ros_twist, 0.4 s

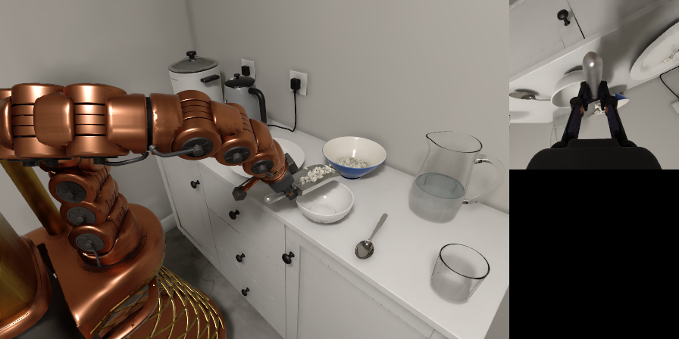R 433 -303 106, 54 12 -84, 25 92 30, 17. Camera 12 -690 570, 52 64 -57, 74 -66 -7

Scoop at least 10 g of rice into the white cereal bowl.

twist: {linear: {x: -0.025, y: -0.083, z: -0.007}, angular: {x: -0.02, y: 0.01, z: 0.01}}
gripper: {position: 0.000}
